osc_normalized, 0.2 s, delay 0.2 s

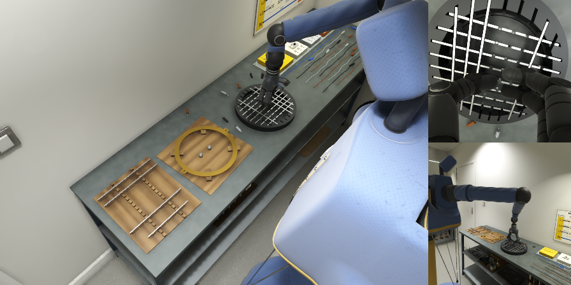R 601 -503 74, 0 -1 -100, -15 99 -1, 5, tips 0 -15 159, 15 13 160, -15 13 160. Camera 45 555 1233, 40 -47 -79, -76 -65 0

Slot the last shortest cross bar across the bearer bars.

[-0.025, 0.292, -0.002, 0.003, 0.005, 0.138, 0.93, 0.000, 0.000, 0.000, 0.000, 0.000, 0.000, 0.000, 0.000, 0.000]
